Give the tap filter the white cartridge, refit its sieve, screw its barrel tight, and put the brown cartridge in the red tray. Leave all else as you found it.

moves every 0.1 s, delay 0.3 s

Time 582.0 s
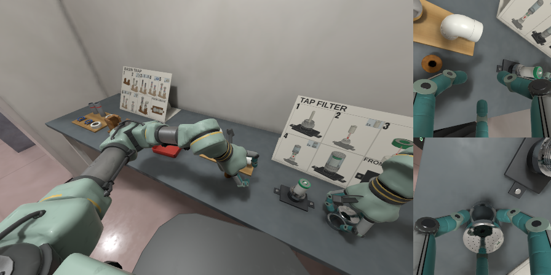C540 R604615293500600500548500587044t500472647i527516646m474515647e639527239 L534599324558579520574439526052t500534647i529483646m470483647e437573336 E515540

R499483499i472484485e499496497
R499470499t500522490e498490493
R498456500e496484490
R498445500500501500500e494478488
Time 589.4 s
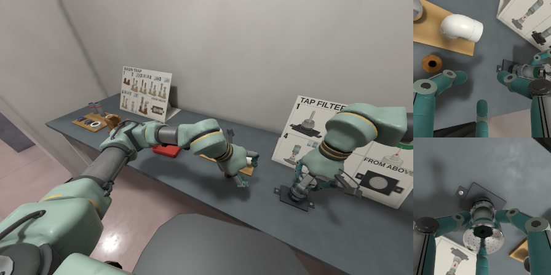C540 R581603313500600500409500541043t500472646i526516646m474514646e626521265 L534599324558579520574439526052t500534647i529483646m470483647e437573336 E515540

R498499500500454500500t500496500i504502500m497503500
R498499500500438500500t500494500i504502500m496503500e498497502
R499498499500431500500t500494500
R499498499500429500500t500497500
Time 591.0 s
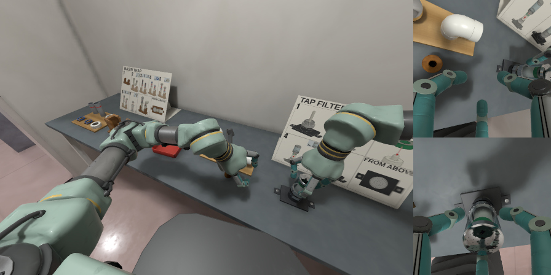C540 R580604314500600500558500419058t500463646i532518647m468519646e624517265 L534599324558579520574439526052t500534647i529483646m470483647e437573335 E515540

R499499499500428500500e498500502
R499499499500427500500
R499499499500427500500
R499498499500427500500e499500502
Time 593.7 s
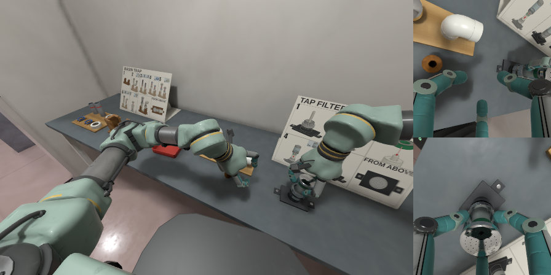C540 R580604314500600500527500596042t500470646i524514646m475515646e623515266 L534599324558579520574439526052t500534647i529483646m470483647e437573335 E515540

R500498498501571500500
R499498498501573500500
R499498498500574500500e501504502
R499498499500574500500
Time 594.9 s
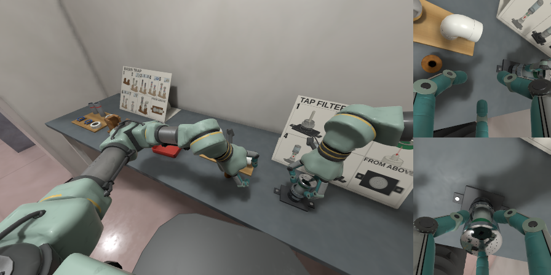C540 R580604313500600500563500423042t500471646i524514646m475515646e624517265 L534599324558579520575439526052t500534647i529483646m470483647e437573335 E515540

R498498500500573500500
R498498500501573500500
R499498500501574500500e501505502
R499498500501574500500
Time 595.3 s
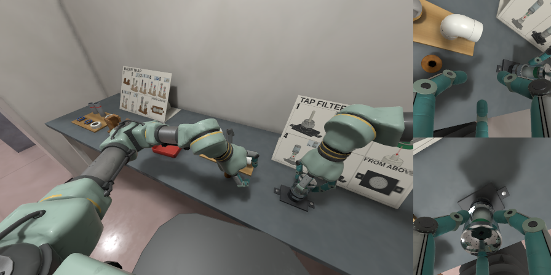C540 R580604313500600500477500403042t500470646i524514646m475515646e624518265 L534599324558579520574439526052t500534647i529483646m470483647e437573336 E515540

R499498501500573500500e502506502
R499498501500573500500
R499498501500573500500e502507503
R499498501501574500500
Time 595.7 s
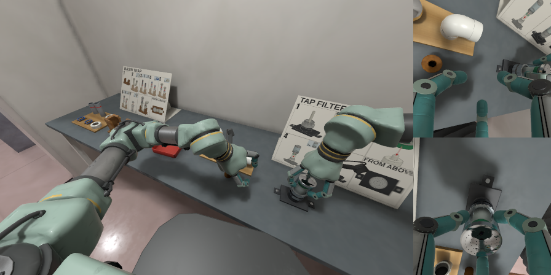C540 R580604313500600500419500442042t500471646i524514646m475515646e625520265 L534599324558579520574439526052t500534647i529483646m470483647e437573336 E515540

R500498501501562500500
R500498500501540500500
hold
hold
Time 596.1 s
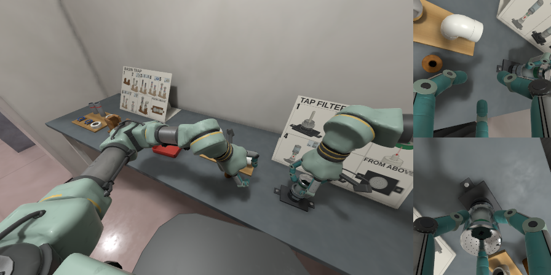C540 R580605313500600500402500518042t500470646i524514646m475515646e626521266 L534599324558579520574439526052t500534647i529483646m470483647e437573336 E515540

hold
Ri471485483m527479483
Rt500518493i477488489m521484489
R500497500500498499500t500506498i492496497m508494497
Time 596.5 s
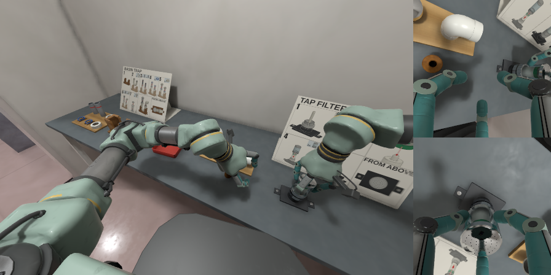C540 R580605313500600500409500542042t500470646i524514646m475515646e626521265 L534599324558579520574439526052t500534647i529483646m470483647e437573335 E515540

R500498500500497499500t500499500i501500500m500501500
R500498500500496499500t500498500i502501500m499501500
R500498500500492500500t500497500i502501500m498502500
R500498500500474500500t500496500i503501500m497502500e500502501
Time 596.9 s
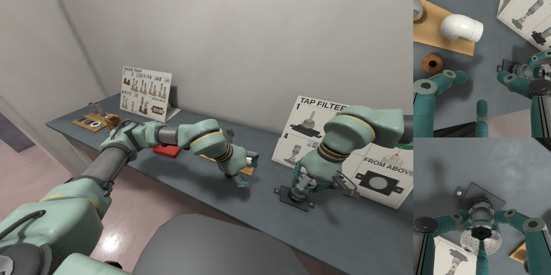C540 R580605313500600500409500542043t500470646i525514647m474515647e626521266 L534599324558579520574439526052t500534647i529483646m470483647e437573335 E515540

R500499499500454500500t500495500i506503500m495502500
R499499499500438500500t500497500i506503500
R499499499500430500500i504502500e498498502
R499498499500428500500i501501500 L499498499
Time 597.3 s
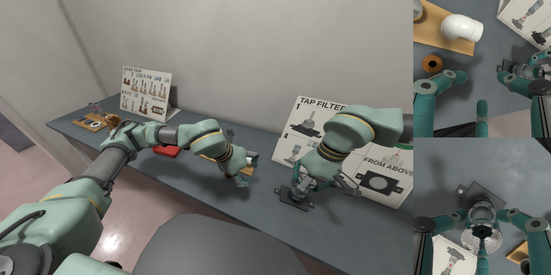C540 R580604314500600500404500527051t500465647i528516647m472518647e626521265 L534599324558579520574439526052t500534647i529483646m470483647e437573335 E515540

R499498499500427500500
R499498499500428500500e497497502
R499499499500427499500
R499499499500428499500e497499503
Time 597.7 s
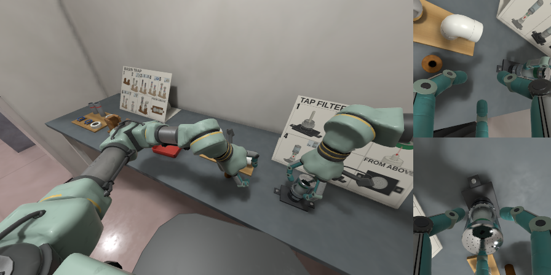C540 R580604313500600500411500454058t500463647i533519647m468519647e625520265 L534599324558579520574438526052t500534647i529483646m470483647e437573335 E515540

R499499499500427499500
R499498499500427500500
R499498499500427500500e498498502
R499498499499428500500
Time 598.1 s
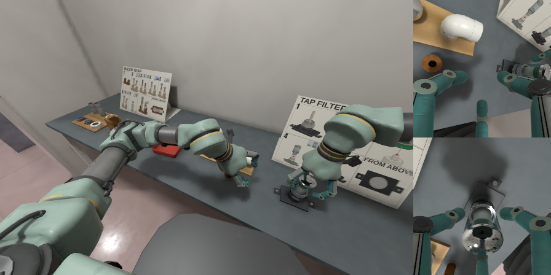C540 R580604313500600500472500404058t500463647i533519647m468519647e624518265 L534599324558579520574439526052t500534647i529483646m470483647e437573335 E515540

R499499499499428500500
R500499499500428500500e498500502
R500499499500427500500
R500499499500427500500
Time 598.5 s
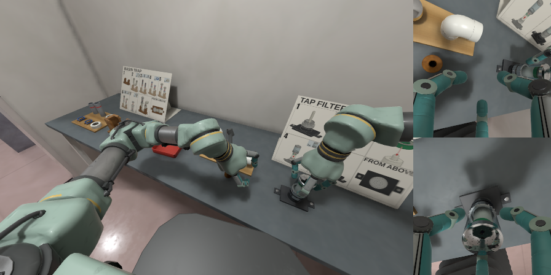C540 R580604313500600500550500413058t500463647i533519647m468519647e624517266 L534599324558579520574439526052t500534647i529483646m470483647e437573335 E515540

R499499499500427500500e499500502
R499498499500427500500
R499498499500428500500
R499499499500428500500e498500502
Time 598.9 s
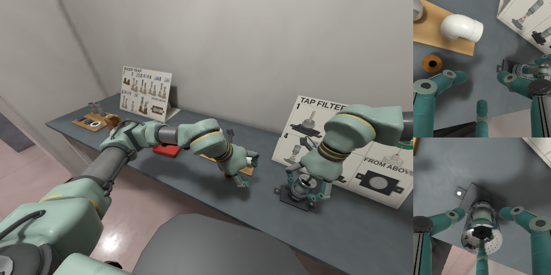C540 R580604313500600500599500486058t500463647i533519647m468519647e623516266 L534599324558579520574439526052t500534647i529483646m470483647e437573335 E515540

R499499499500428500500
R499499499500427500500
R499498499500431499500e498500503
R499498499500449499500
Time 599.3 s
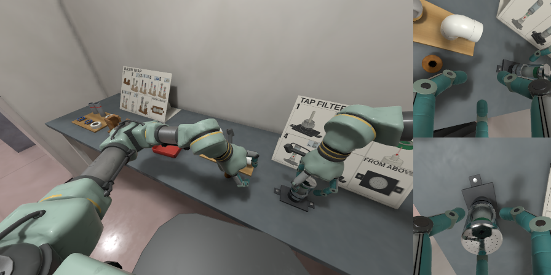C540 R580604313500600500585500553058t500463647i533519647m468519647e623516265 L534599324558579520574439526052t500534647i529483646m470483647e437573335 E515540

hold
hold
hold
hold
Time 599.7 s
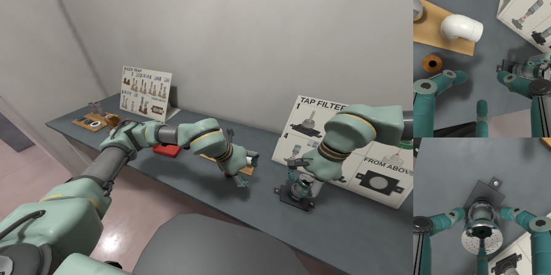C540 R580604313500600500531500595058t500463647i533519647m468519647e623515265 L534599324558579520574438526052t500534647i529483646m470483647e437573336 E515540

hold
Rt500505500i495497500m504497500
hold
Rt500505500i495497500m504497500
Rt500505500i495497500m505497500
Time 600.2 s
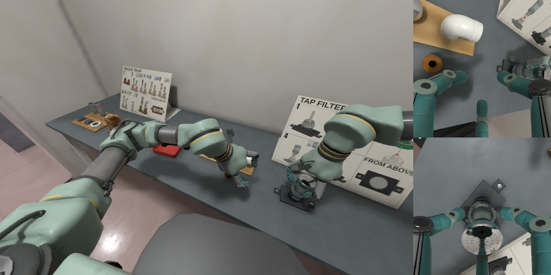C540 R580604313500600500526500597058t500463647i532519647m468519647e623515265 L534599324558579520574439526052t500534647i529483646m470483647e437573335 E515540

Rt500505500i495497500m505498500
Rt500500499i499499500m502499500
Rt500509497i488493495m511494495
Rt500518493i477487489m522487489
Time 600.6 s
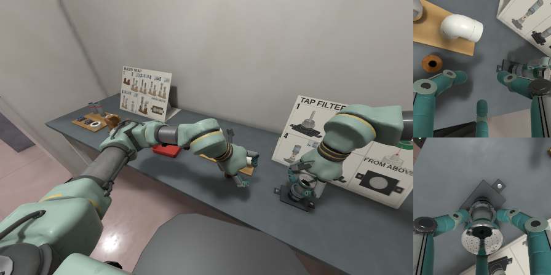C540 R580604313500600500526500597046t500469647i527516647m473515647e623515266 L534599324558579520574439526052t500534647i529483646m470483647e437573336 E515540

Rt500525489i470482482m530483483
Ri471483483m529484484
R499498500500512500500m528484484
R499498500500533500500t500523490
R499498500500554500500
R499498500500567500500e501504502
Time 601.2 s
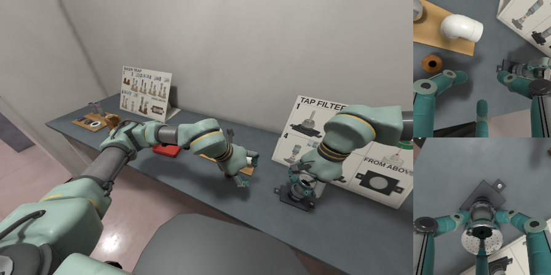C540 R580604313500600500528500596042t500471646i525515646m475515646e623515266 L534599324558579520574439526052t500534647i529483646m470483647e437573335 E515540

R499499500501572500500
R499499500501573500500
R499498500501573500500e501504502
R499498500501573500500
